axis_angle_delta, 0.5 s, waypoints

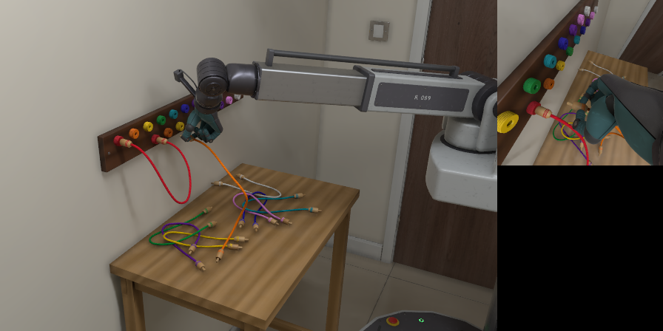R 724 389 276, 47 28 -84, -5 -94 -34, 0, tips 15 37 104, 19 60 104, 7 32 69, -8 28 64, -17 31 56. Base. Camera 68 1472 784, 37 -83 -42, -91 -41 1

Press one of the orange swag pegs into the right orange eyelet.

position: 3.4 -2.5 -1.4; rotation: -0.55 -0.81 0.20 0.1; gripper: 0.0; thumb: 0.5 1.8 -1.2; index: 0.4 -1.8 -1.2; middle: 0.0 -0.1 -0.1; ring: 0.0 0.0 -0.3; little: 0.0 0.0 -0.1
base: 0.0 0.0 0.0
